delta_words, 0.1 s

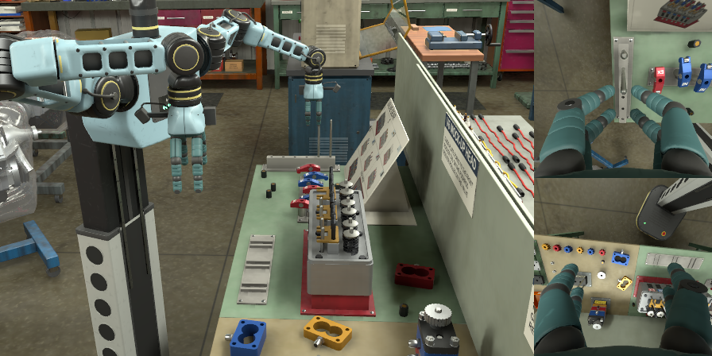R -153 432 1037, 0 100 0, -3 0 100, 112, tips 19 -66 131, 19 66 131, -19 66 131, -19 -66 131. L 146 648 1997, 0 100 0, -8 0 -100, 20, tips 19 18 131, 19 -18 131, -19 -18 131, -19 18 131. Base. Camera 831, -1 40 92, 100 2 0

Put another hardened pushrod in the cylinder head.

R right 0t500500500i500500500m500500500r500500500 L down 11 tipaway 0 open 1i500500500m500500500r500499500 B500500500
